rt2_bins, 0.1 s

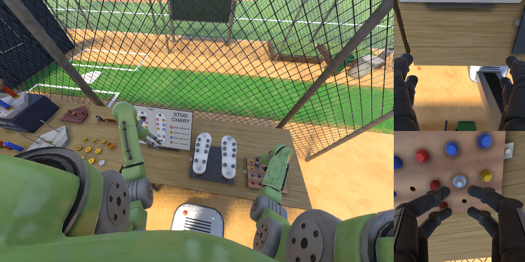R 484 -358 69, 13 -2 -99, 17 99 0, 24, tips 18 -20 146, 18 20 146, -18 20 147, -18 -20 146. L 397 351 286, 0 0 -100, 0 -100 0, 126, tips 18 74 147, 18 -74 147, -18 -74 147, -18 74 147. Base. Camera 104 12 918, 56 10 -83, 18 -98 0

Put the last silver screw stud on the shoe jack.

0 128 128 128 128 128 128 207 128 128 128 128 128 128 128 128 128 128 128 128 128 128 128 128 128 128 0 128 128 128 128 128 128 128 128 128 128 128 128 128 128 128
